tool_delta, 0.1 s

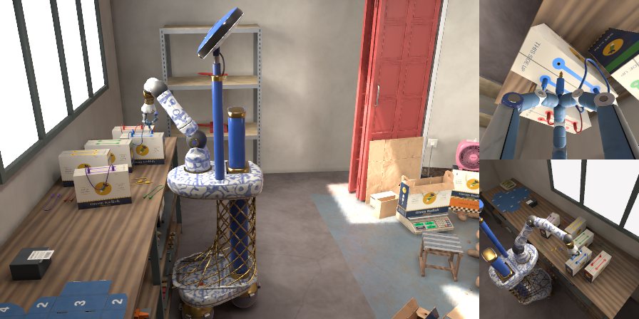R -592 774 2633, -16 97 17, -97 -13 -20, 3, tips 0 -10 133, 9 5 133, -7 5 134. Base. Camera 1039, 0 36 93, 100 1 0

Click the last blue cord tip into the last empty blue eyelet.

R500500500500500500497t500504498i496497497m505496496 B500500500
